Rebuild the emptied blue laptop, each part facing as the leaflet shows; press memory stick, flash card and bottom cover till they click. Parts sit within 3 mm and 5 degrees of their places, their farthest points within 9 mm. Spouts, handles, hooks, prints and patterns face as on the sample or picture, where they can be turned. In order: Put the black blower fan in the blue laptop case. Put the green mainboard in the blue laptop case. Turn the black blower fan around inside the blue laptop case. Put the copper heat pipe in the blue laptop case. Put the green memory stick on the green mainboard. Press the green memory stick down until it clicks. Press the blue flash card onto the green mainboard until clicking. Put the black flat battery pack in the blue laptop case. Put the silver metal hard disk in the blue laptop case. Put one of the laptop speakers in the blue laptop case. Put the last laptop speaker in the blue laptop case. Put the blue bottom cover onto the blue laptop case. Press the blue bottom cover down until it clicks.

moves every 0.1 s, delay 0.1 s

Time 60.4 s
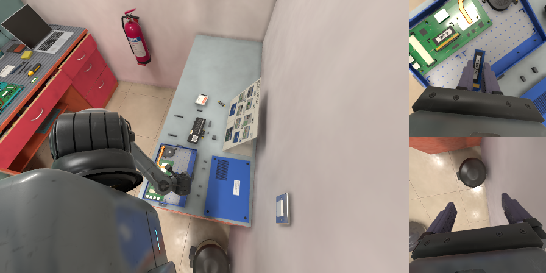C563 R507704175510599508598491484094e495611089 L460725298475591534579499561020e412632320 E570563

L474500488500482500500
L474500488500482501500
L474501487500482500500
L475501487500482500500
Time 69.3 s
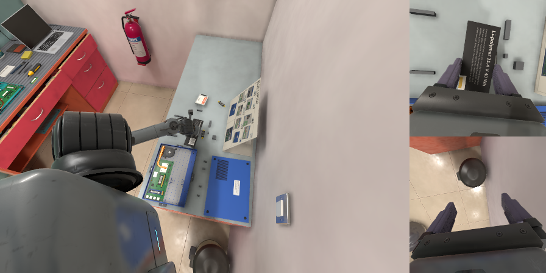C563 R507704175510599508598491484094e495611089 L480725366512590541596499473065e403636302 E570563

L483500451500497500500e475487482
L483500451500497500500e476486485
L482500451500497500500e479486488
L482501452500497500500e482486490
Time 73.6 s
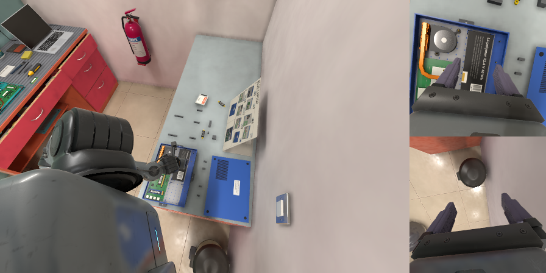C563 R507704174510599508598491484094e495611089 L464724324508591542598500481069e387625291 E570563

B500501500
B501507503
B503519507
B505532512
B507543516
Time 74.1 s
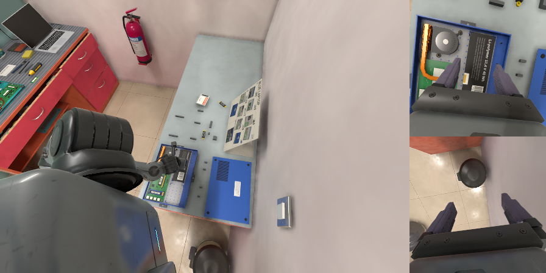C563 R507703174510599508598491484094e495610091 L465724323508591542598500481069e386625293 E570563

B509551519
B510557521
B510561523
B509561523
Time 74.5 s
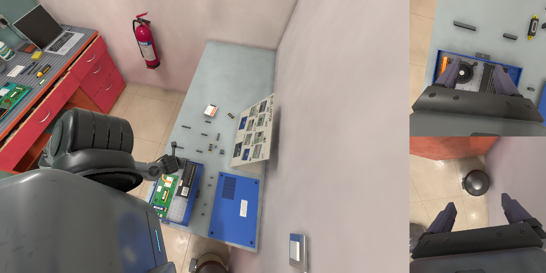C563 R507704174510599508598491484094e495611089 L465724323508590542598500481069e387625291 E570563

B509557522
B508550519
B507541515
B505531511
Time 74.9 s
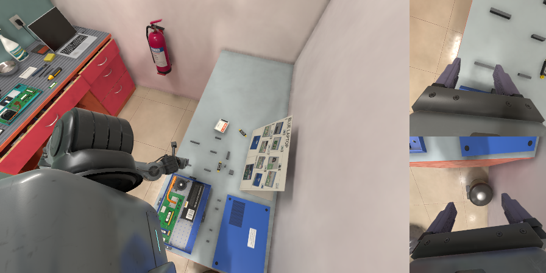C562 R507704175510599508598491484094e495611088 L464724324508590542598500481069e387625291 E570563

B503518507
hold
hold
hold
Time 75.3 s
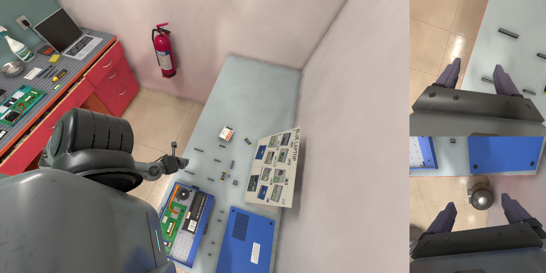C562 R507704175510599508598491484094e495611088 L464724324508591542598500481069e387625291 E570563

hold
hold
hold
hold
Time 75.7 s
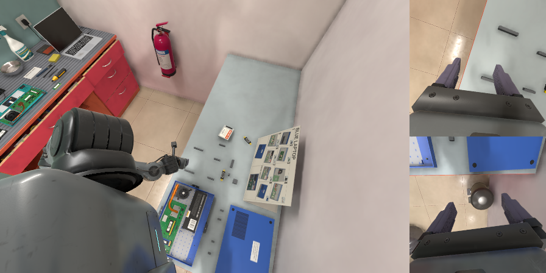C563 R507704175510599508598491484094e495611089 L464724324508591542598500481069e387625291 E570563

E488502
E462507
E430514
E408519
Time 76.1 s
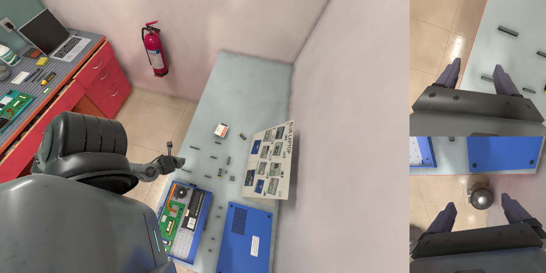C563 R512703176510599509599491492094e507610089 L456723321504591542600500490069e382624281 E565564

E404520
E421516
E451510
hold
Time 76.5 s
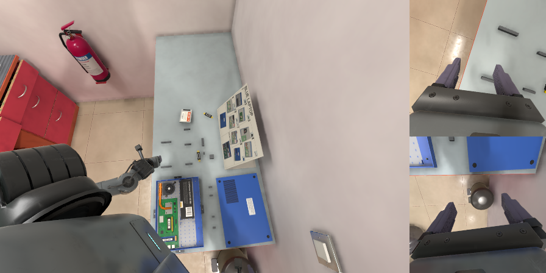C568 R531702186506599512595491530094e560609104 L426722300488591541596500528069e372623236 E544568

hold
hold
hold
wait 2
L501491501
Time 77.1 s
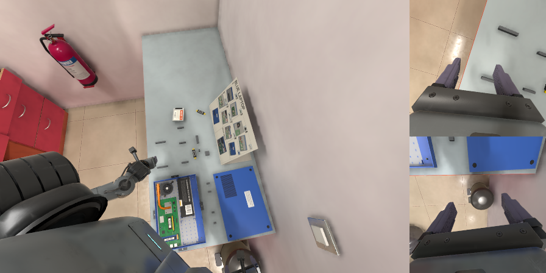C569 R534702188505599512593491535094e566609107 L423722296486591540595500533069e372623229 E541569

L502483506499501500511
L508484520498502499500
L514490534496503499500e511514504
L519497544495505499500e526527502
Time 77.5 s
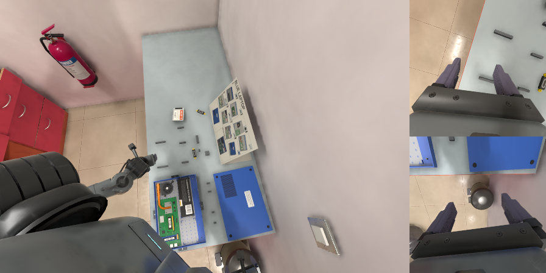C569 R534702188505599512593491535094e566609107 L424717300487591539595500531069e370622231 E541569

L520503547494506499500
L519505547494505499500
L519505547494505498500
L520505547494506498500e552532525
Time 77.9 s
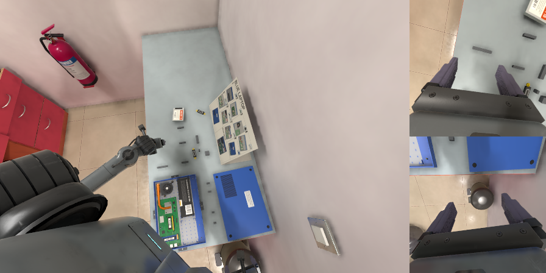C569 R534702188505599512593491535094e566609107 L432717320491594532597501524080e385636234 E541569

L521505546494506498500e550526533
L521504547494505499500e545519542
L520504548494505499500
L519504548494506499500
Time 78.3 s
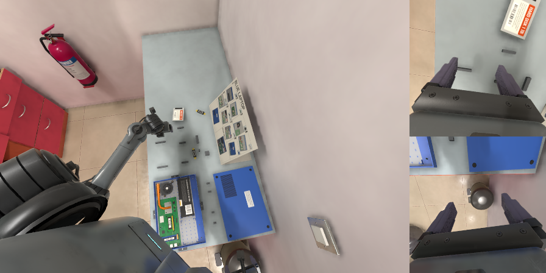C569 R534702188505599512593491535094e566609107 L441719341496597524599500516080e406647249 E541569

L519504548495505499500
L519504548495505499500
L519505546494505498500
L517510542495505498500
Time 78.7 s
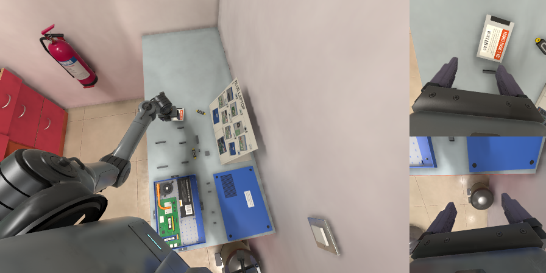C569 R534702188505599512593491535094e566609107 L450722365500599514600499507080e423645280 E541569

L514516535496504499500e522477549
L508520520
L503519507
L499513500500500500500
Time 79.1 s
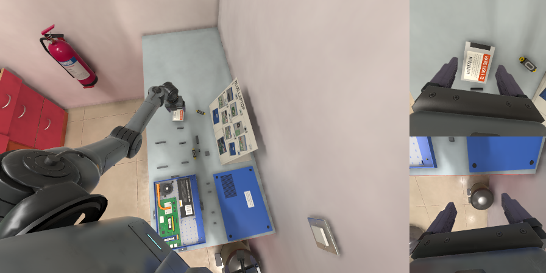C569 R534702188505599512593491535094e566609107 L455727378502600509600498502080e429638295 E541569

hold
L500500500
hold
hold
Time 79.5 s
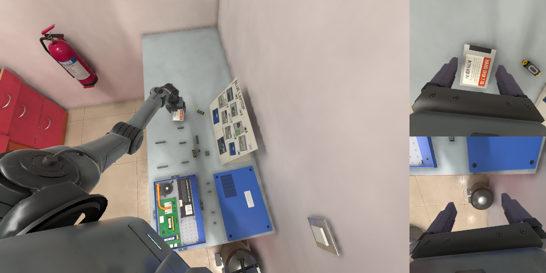C569 R534702188505599512593491535094e566609107 L455730378502600509600498502080e430637297 E541569

hold
L501500500
L501500499
hold
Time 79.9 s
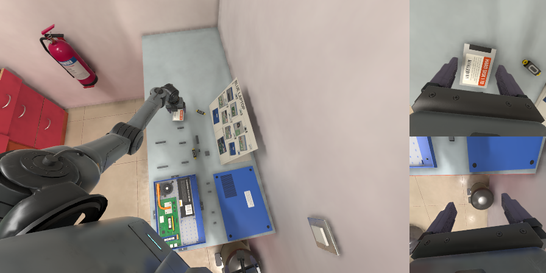C569 R534702188505599512593491535094e566609107 L455730378502600509600498502080e430637296 E541569

hold
hold
L500507500
L500513499500501501500
L500514499
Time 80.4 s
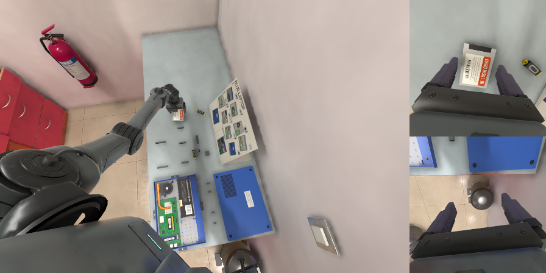C569 R534702188505599512593491535094e566609107 L455733377502600509600498502080e431636298 E541569

L500511500
L500506500
hold
hold
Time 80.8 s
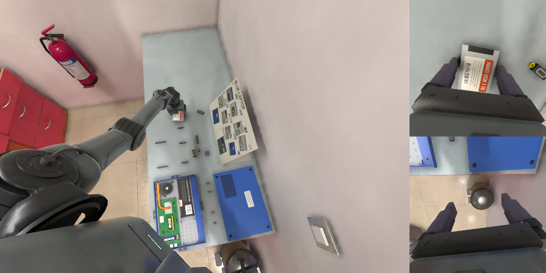C569 R534702188505599512593491535094e566609107 L455736377501600509600499502080e432635300 E541569

L500500500500500500479
hold
hold
hold
hold
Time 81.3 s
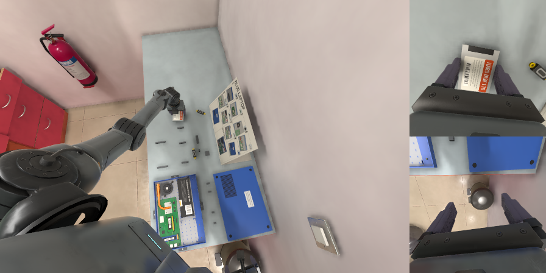C569 R534702188505599512593491535094e566609107 L455736377501600509600499502069e432635300 E541569

hold
L500492500
L501483498
L502473491
L503467481e489521465
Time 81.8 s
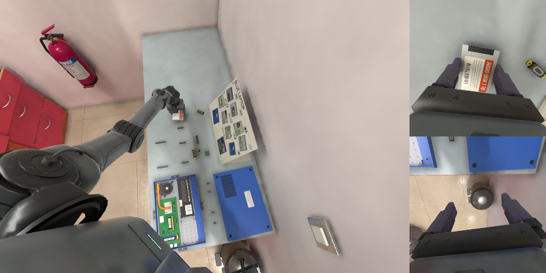C569 R534702188505599512593491535094e566609107 L455733377501600509600499502069e430636297 E541569

L503475466500499500500
L505488453501498500500
L507497448
L507500447500499500500
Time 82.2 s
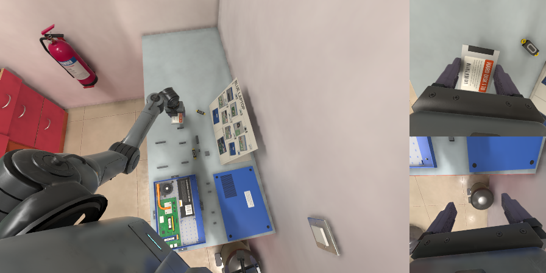C569 R534702188505599512593491535094e566609107 L458722360501599511600499503069e424648273 E541569

L507500448501498500500
L507501448
L507501448501499500500
L508501448501498500500
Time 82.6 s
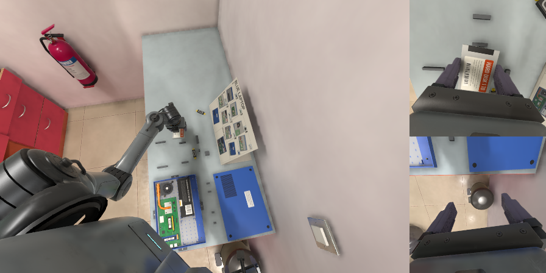C569 R534702188505599512593491535094e566609107 L461722337501599512600499505069e417650254 E541569

L507501448e477495466
L507500448500499501500e474492472
L507500448501499501500e468489481
L507500449501498500500e464487491
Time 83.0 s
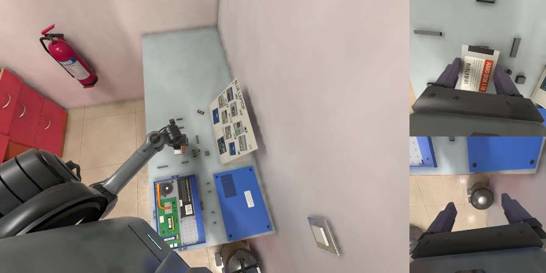C569 R534702188505599512593491535094e566609107 L464722317500599513600499507069e408648243 E541569

L507500449501498500500e465486501
L508500449
L508500448501499500500
L507500447501499500500
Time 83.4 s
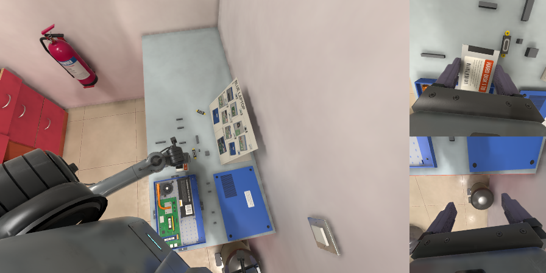C569 R534702188505599512593491535094e566609107 L468722291499599515599500510069e389640247 E541569

L507500448500499500500
L508500447500499500500
L508500447501499500500
L507500449501499500500
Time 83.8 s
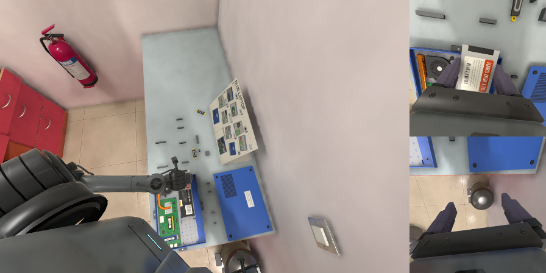C569 R534702188505599512593491535094e566609107 L471722268498598517599499512069e389637267 E541569

L507500448500499501500
L507500445500499501500
L508500445500499501500
L507500447500499501500
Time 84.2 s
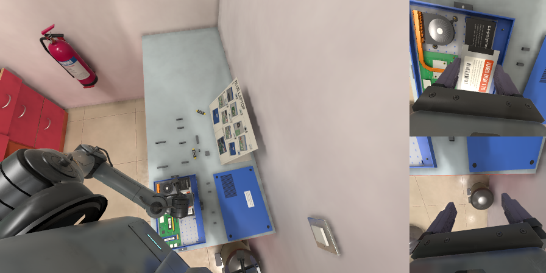C569 R534702188505599512593491535094e566609107 L474722246497598519599500515069e406641280 E541569

L507499446500499500500
L507500447501499500500
L507507453501499501500
L506515460
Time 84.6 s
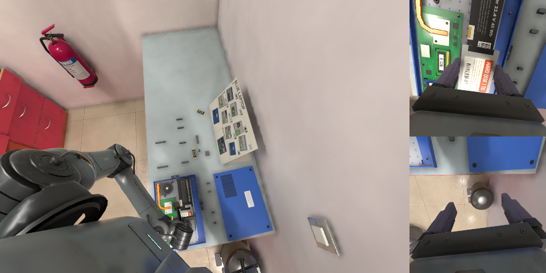C569 R534702188505599512593491535094e566609107 L477722226497598520599500516069e422646278 E541569

L503519474
L501518490500500500500
L500511499
hold
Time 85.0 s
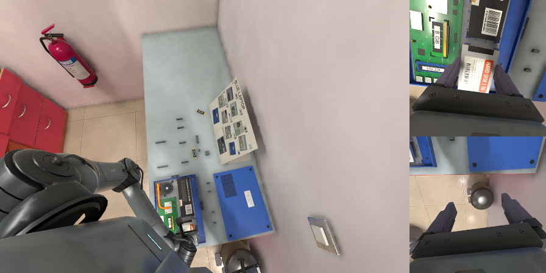C569 R534702188505599512593491535094e566609107 L479730214496598521599501517069e426649266 E541569

L500500500
hold
hold
L501504500500499499500
L502508500
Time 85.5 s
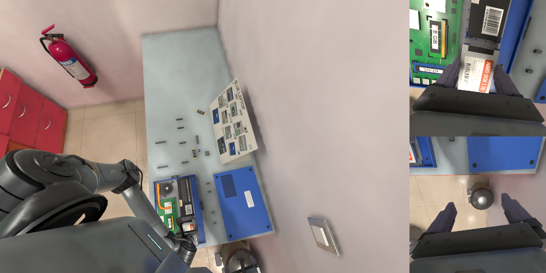C569 R534702188505599512593491535094e566609107 L479731214496598521599501517069e426649266 E541569

L502508500e497501490
L501507500500500500510e497501491
L500505500500500500504
hold
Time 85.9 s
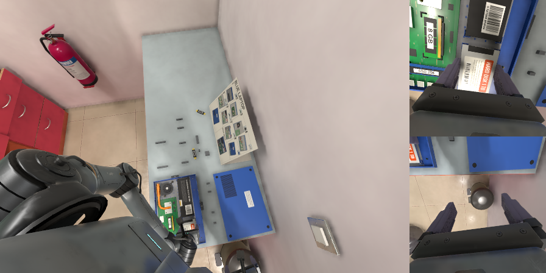C569 R534702188505599512593491535094e566609107 L479734214496598520598500518069e425650263 E541569

hold
hold
hold
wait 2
L501490501
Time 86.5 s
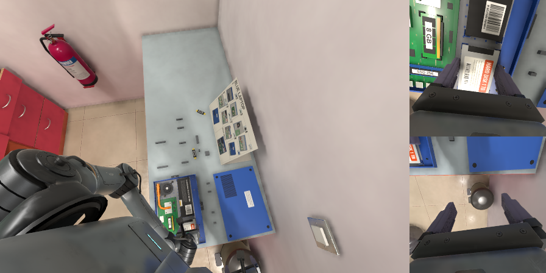C569 R534702188505599512593491535094e566609107 L479735214496598520598500518073e425650263 E541569

L501480504500501500483
L501474514501506500500
L501473526502511500500
L502481536502516500500
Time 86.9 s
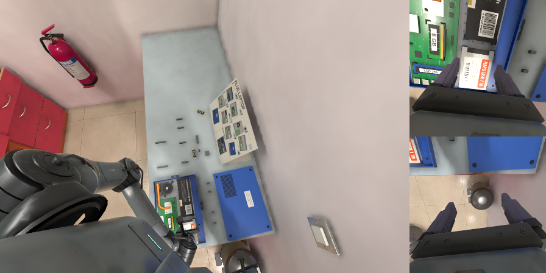C569 R534702188505599512593491535094e566609108 L480726219498598521599499512073e428647274 E541569

L502492541503518500500
L501499542503518500500
L502500542503518500500
L502500542503519499500
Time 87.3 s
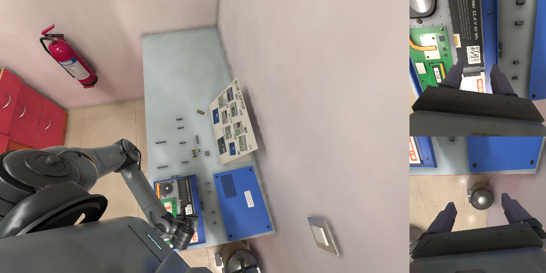C569 R534702188505599512593491535094e566609107 L480722234503597525599499488056e423643285 E541569

L503500542503519499500
L503500542502518499500
L502500541502518499500e474483516
L502500541502518498500e476482515
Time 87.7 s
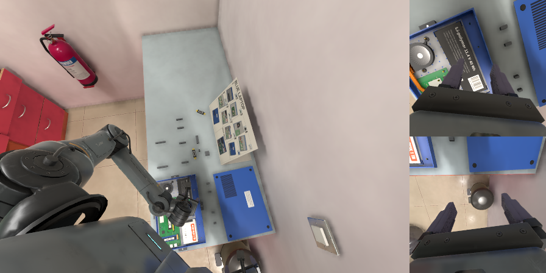C569 R534702188505599512593491535094e566609107 L481722253512596527592499461056e414636295 E541569

L503500542503518498500e479480516
L503500542503519498500
L502500541502519498500
L502499541502518498500
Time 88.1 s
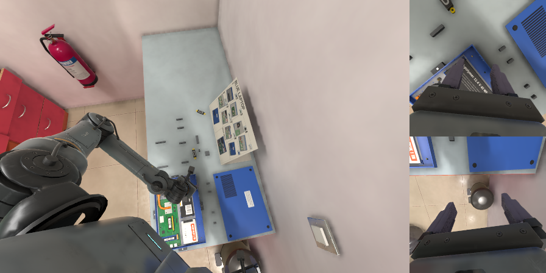C569 R534702188505599512593491535094e566609107 L482722271522594526577499436056e405627302 E541569

L503499541502518498500
L503500541501518498500
L502500541501518498500
L502499540501519497500
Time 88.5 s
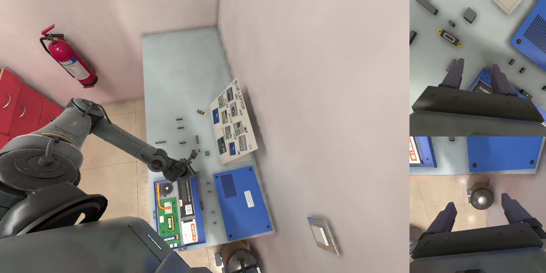C569 R534702188505599512593491535094e566609107 L483722289531593521556499417056e400617309 E541569

L503501539501519497500
L502507537501517498500
L502514533501515498500
L501518520501510499500
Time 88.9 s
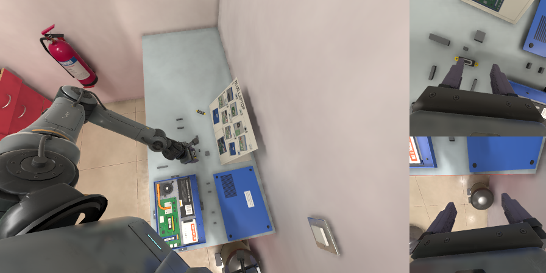C569 R534702188505599512593491535094e566609107 L484723306539591512531499405056e399610314 E541569

L501518508
L500512500
hold
hold
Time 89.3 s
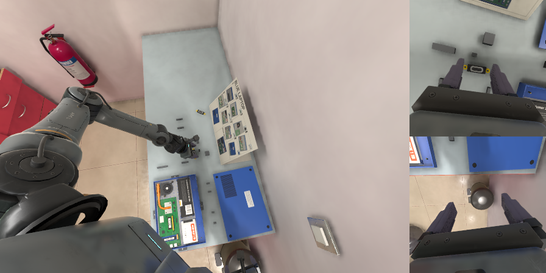C569 R534702188505599512593491535094e566609108 L484730312541591509523500403056e402613314 E541569

hold
L500506500500500499500
L500513499
L500514499
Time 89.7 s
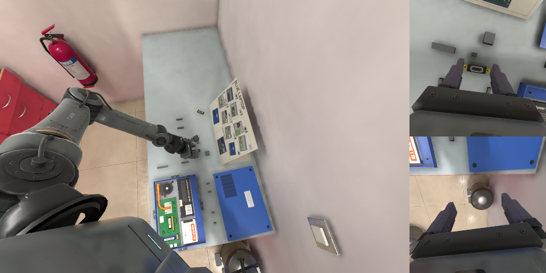C569 R534702188505599512593491535094e566609107 L484731312542590510523500403056e402613314 E541569

L500511499
L499506500
hold
hold
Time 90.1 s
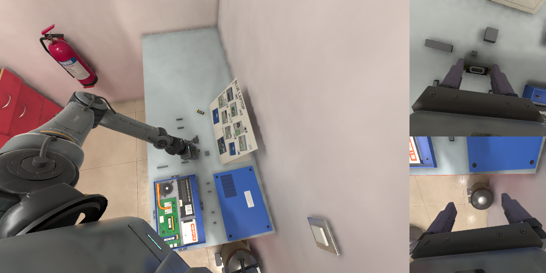C569 R534702188505599512593491535094e566609107 L484736312542590510523500403056e404616312 E541569

L501500500500500500479
hold
L500500500
hold
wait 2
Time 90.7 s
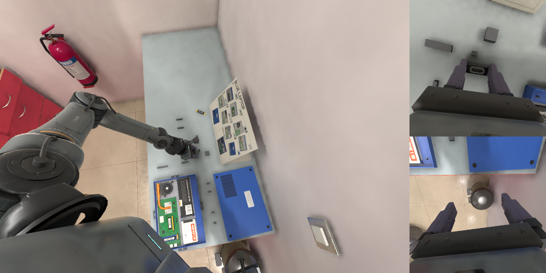C569 R534702188505599512593491535094e566609107 L484736312542590510523500403044e404616312 E541569

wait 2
L500490499
L500480496
L500472486
L500471471500501500500
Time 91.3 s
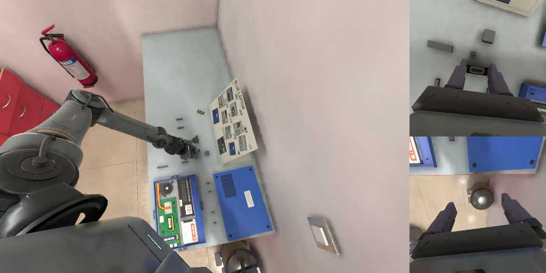C569 R534702188505599512593491535094e566609107 L484730310542590510523500403044e401612313 E541569

L500481457500502500500
L501493447500502500500
L502499443500502500500
L501501444500502500500
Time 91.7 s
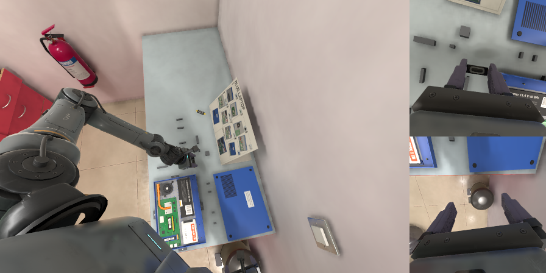C569 R534702188505599512593491535094e566609107 L484723293542590509521500402044e398613312 E541569

L500504448500502500500
L501508454
L501513470500501500500
L500517487
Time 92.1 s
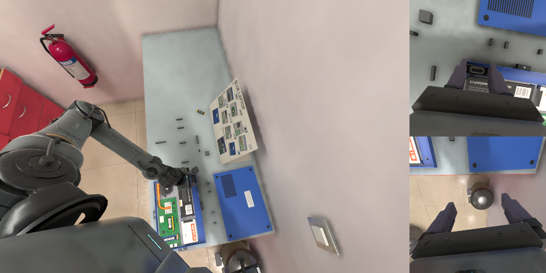C569 R534702188505599512593491535094e566609108 L485726269542591508518500402044e402623305 E541569

L500511498
hold
L500500501
hold
hold
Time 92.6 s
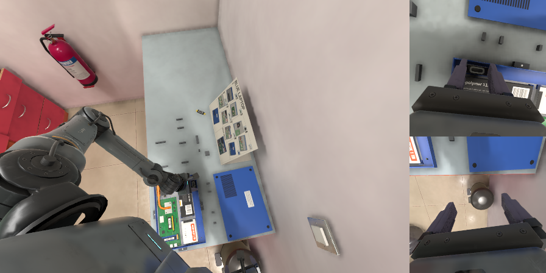C569 R534702188505599512593491535094e566609107 L485730267542590508518500402044e403625304 E541569

hold
L500504501
L499507501
L500507500499499500500
L500506500499499500510
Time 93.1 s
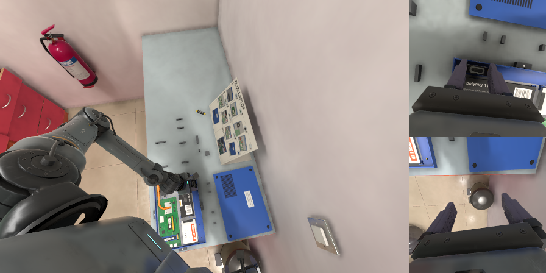C569 R534702188505599512593491535094e566609107 L485731268542590508518500402044e403625303 E541569

L500504500500500500507
hold
hold
hold
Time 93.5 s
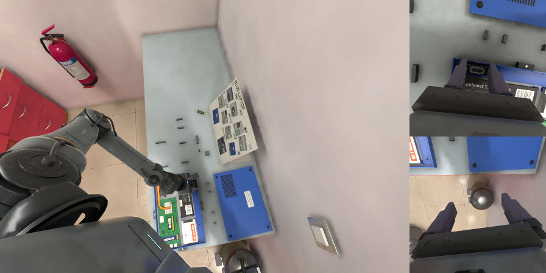C569 R534702188505599512593491535094e566609107 L485733268542591508518500402046e404626303 E541569

hold
hold
hold
L500491502
L500481505500499500505e495490509
